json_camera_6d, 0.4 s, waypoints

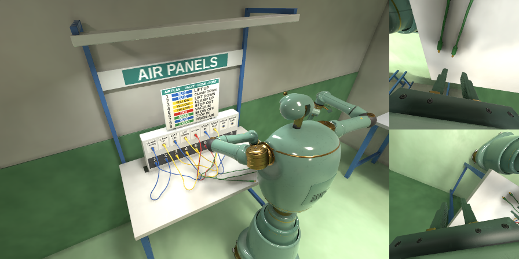R 870 -67 1488, -15 78 61, -42 51 -75, 31. L 478 186 1432, 44 67 60, -33 -50 80, 32. Base. Camera 1079, -4 -83 -55
{"right": {"position": [0.870, -0.067, 1.488], "rotation": [0.896, 0.364, -0.254, -0.419, 0.506, -0.754], "gripper": 0.031}, "left": {"position": [0.478, 0.186, 1.432], "rotation": [-0.832, 0.555, 0.001, -0.331, -0.499, 0.801], "gripper": 0.032}, "base": [0.000, 0.000, 0.000]}

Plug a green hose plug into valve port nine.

{"right": {"position": [0.870, -0.067, 1.487], "rotation": [0.896, 0.364, -0.254, -0.419, 0.506, -0.754], "gripper": 0.031}, "left": {"position": [0.484, 0.207, 1.435], "rotation": [-0.847, 0.528, 0.062, -0.262, -0.515, 0.816], "gripper": 0.032}, "base": [0.000, 0.000, 0.000]}
